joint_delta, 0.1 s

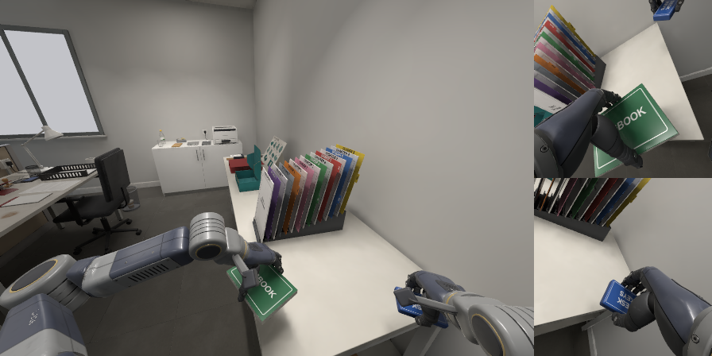R joints 31 36 -29 125 11 -107 16, 476 -234 969, 20 -2 -98, 97 -11 21, 51, tips 13 19 124, 21 85 126, 4 84 125, -13 85 122, -28 84 110. L joints 57 83 -74 119 75 -74 26, 433 130 966, 0 0 -100, -82 58 0, 96, tips 15 16 121, 21 -111 122, 4 -109 124, -12 -109 121, -28 -102 103. Torso joints 508. Base. Head 16 23. Camera 123 25 1405, 88 26 -39, 28 -96 0

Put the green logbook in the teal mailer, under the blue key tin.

R500500500498499501500485t500522495i500496500m501484497r500495499l500500500 L499500500498500500499500t498470505i500516505m500510501r500507502l500500500 B465548459
